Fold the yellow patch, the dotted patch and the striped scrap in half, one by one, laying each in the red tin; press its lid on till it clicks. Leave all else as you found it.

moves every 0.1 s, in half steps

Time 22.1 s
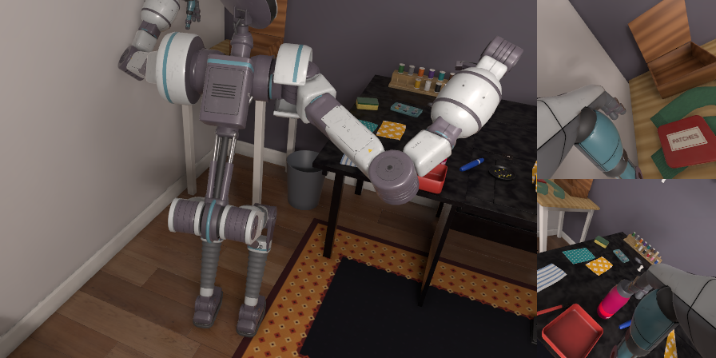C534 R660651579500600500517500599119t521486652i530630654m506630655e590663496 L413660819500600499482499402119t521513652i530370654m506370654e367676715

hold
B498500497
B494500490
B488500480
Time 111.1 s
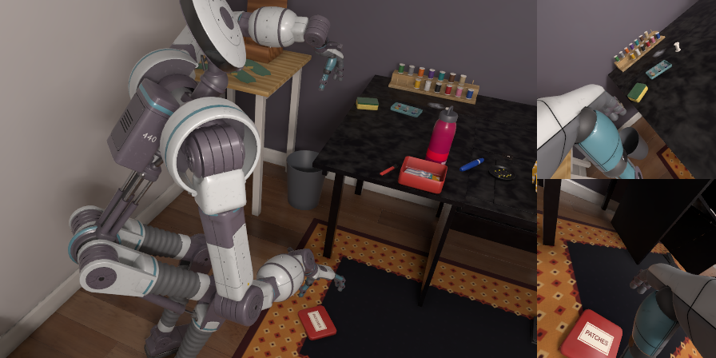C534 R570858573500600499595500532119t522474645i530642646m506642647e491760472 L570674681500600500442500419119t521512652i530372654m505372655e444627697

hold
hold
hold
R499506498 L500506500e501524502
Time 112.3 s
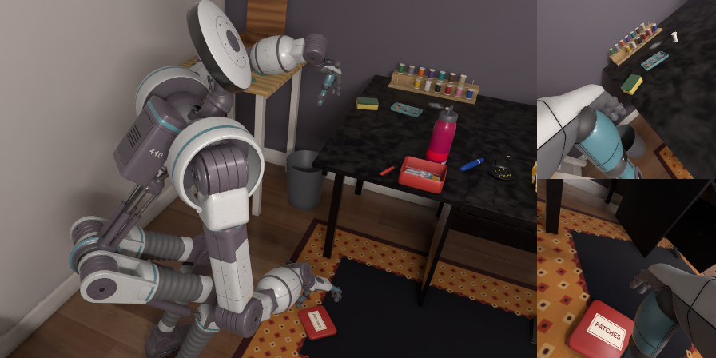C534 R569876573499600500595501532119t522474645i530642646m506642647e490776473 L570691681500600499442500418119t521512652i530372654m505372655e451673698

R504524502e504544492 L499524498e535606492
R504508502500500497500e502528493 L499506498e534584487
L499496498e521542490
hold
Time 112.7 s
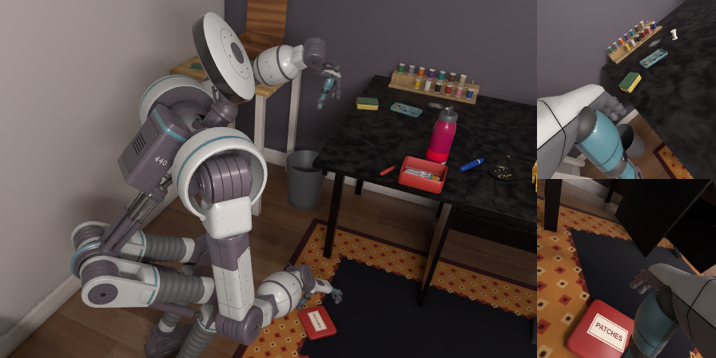C534 R570878574500600500595500532119t522474645i530642646m506642647e491781472 L570693681500600499442500419119t521512652i530372654m505372655e457690696

hold
hold
R500504500
R500522500
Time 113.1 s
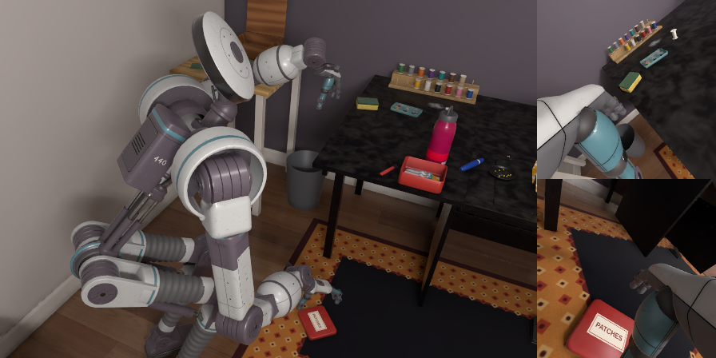C534 R570879574500600500595500532119t522474645i530642646m506642647e491781472 L570693681500600500442500418119t521512652i530372654m505372655e457690696

R503544500
R504566499502500499500
R504578499502500496500
R503582497
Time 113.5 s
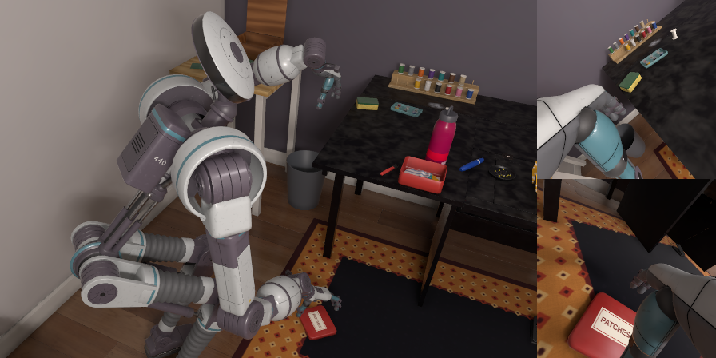C534 R571891573501600500595499532119t522474645i530642646m506642647e491782479 L570693681500600500442500418119t521512652i530372654m505372655e457690696

R502570499
R502552499
R500530500
R500512500
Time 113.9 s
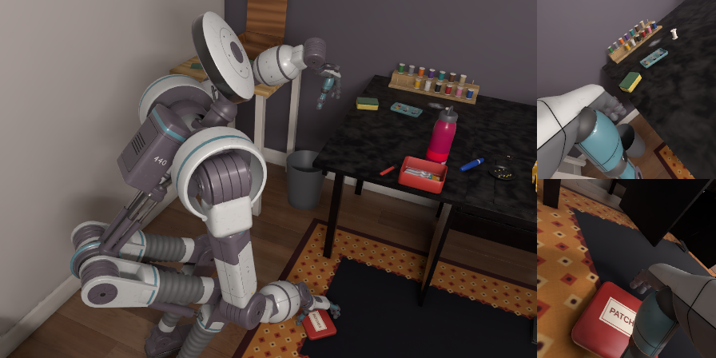C534 R571903573502600501595498532119t522474645i530642646m506642647e493782487 L570693681500600500442500418119t521512652i530372654m505372655e457690696

hold
R500502500
hold
R500502500
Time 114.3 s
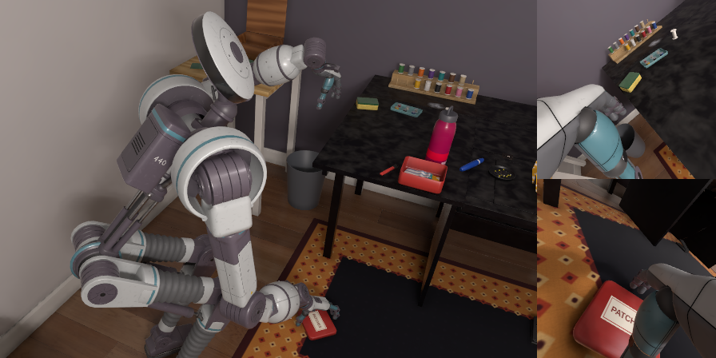C534 R571904573502600501595498532119t522474645i530642646m506642647e493782487 L570693681500600500442500418119t521512652i530372654m505372655e457690696

R500502500
R500502500
hold
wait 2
R500502500
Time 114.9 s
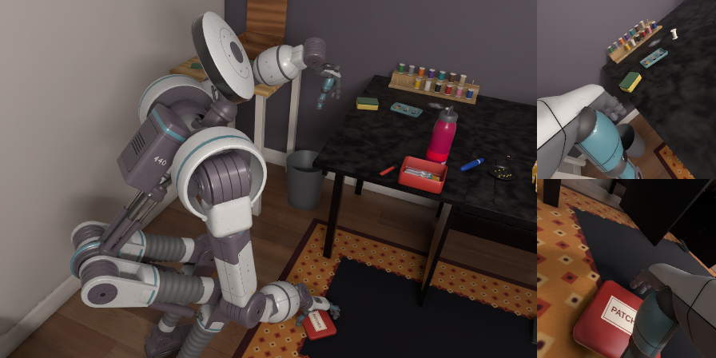C534 R571904573502600501595498532119t522474645i530642646m506642647e493782488 L570693681500600500442500418119t521512652i530372654m505372655e457690696

hold
R500504500
hold
hold
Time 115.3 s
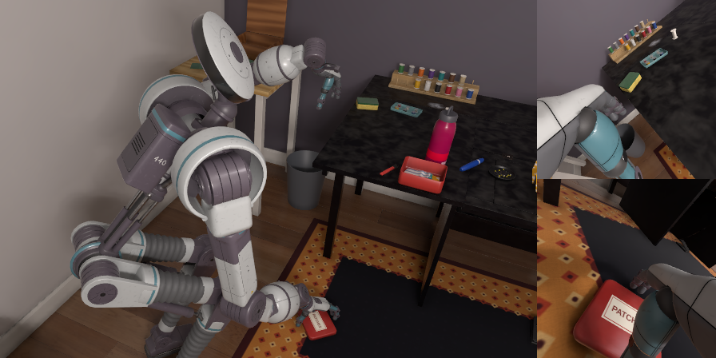C534 R571905573502600501595498532119t522474645i530642646m506642647e493782488 L570693681500600500442500418119t521512652i530372654m505372655e457690696

R500500500
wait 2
R500502500
hold
R500502500
R500502500
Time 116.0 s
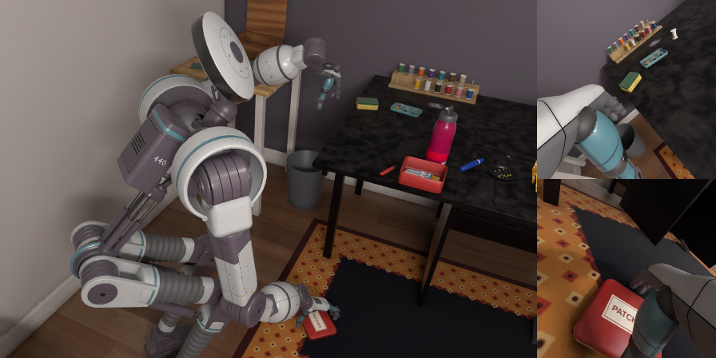C534 R571905573502600501595498532119t522474645i530642646m506642647e493782488 L570693681500600500442500418119t521512652i530372654m505372655e457690696

R500504500
hold
R500504500
hold
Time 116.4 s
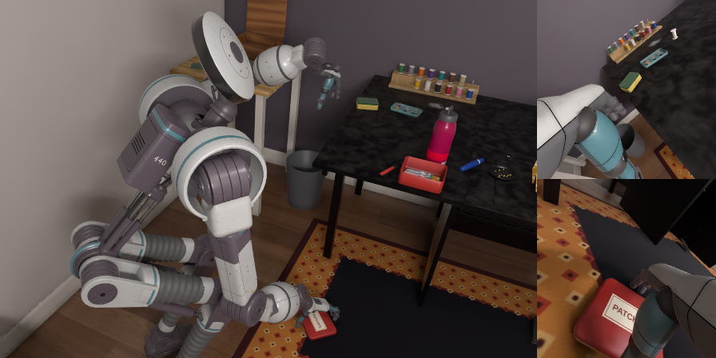C534 R571906573502600501595498532119t522474645i530642646m506642647e493782489 L570693681500600500442500418119t521512652i530372654m505372655e457690696

R500502500
hold
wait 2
R501502502
R501504502
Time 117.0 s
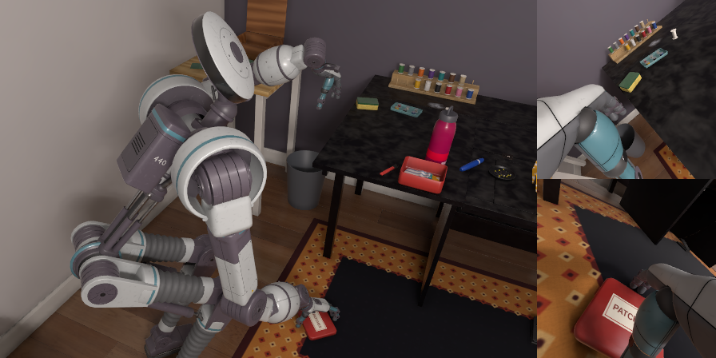C534 R571906573502600501595498532119t522474645i530642646m506642647e493782489 L570693681500600500442500418119t521512652i530372654m505372655e457690696

R500504500
hold
R500502500
hold
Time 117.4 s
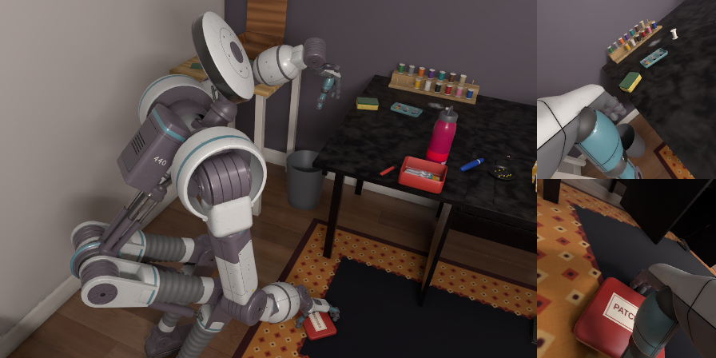C534 R571907573502600501595498532119t522474645i530642646m506642647e494782490 L570693681500600500442500418119t521512652i530372654m505372655e457690696

R500502500
hold
hold
R500504500
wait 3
R499502498t500503502i500498502m500497502
R499500498t500505503i500496503m500495503
R500498500i500495503m500495503
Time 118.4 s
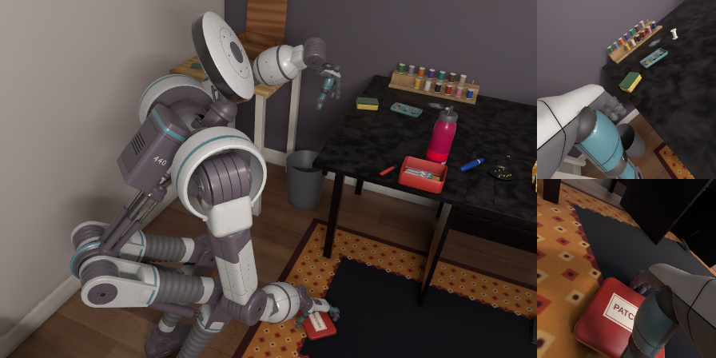C534 R571907573502600501595498532119t521475645i530640647m506641648e494782490 L569693681500600500442500418119t521512652i530372654m505372655e457690696

Ri500494503m500494503
Ri500495503m500494503
Rt500504502m500494503
Rt500504502i500496502m500494503
